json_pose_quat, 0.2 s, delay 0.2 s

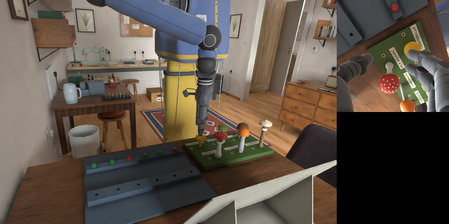R 625 -284 925, -3 3 -100, -85 52 5, 64, tips 0 -51 177, 15 36 178, -15 36 178. Base. Camera 1310 -721 1293, -86 35 -36, 37 93 3
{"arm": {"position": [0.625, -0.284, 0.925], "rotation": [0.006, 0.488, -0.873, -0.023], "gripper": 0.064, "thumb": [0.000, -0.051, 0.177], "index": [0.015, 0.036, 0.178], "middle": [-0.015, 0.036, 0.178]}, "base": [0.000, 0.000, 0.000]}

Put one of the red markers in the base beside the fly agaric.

{"arm": {"position": [0.608, -0.309, 0.915], "rotation": [0.009, 0.541, -0.840, -0.033], "gripper": 0.041, "thumb": [0.000, -0.037, 0.177], "index": [0.015, 0.029, 0.178], "middle": [-0.015, 0.028, 0.178]}}
